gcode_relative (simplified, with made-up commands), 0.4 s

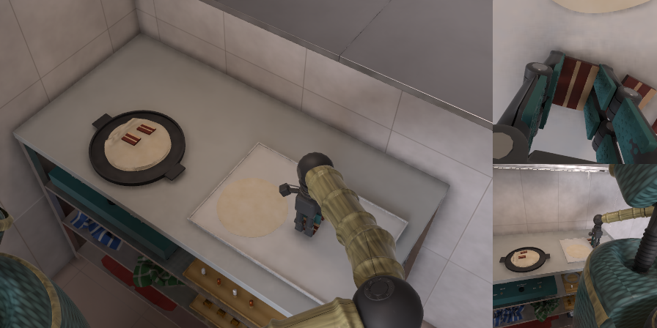R 766 -261 26, 0 0 -100, 100 1 0, 32. Camera -17 -600 1340, 51 35 -78, 55 -83 -1

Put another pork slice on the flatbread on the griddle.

G91 G1 X0.0 Y0.5 Z10.2 A0.0 B0.0 C0.0 S30.3
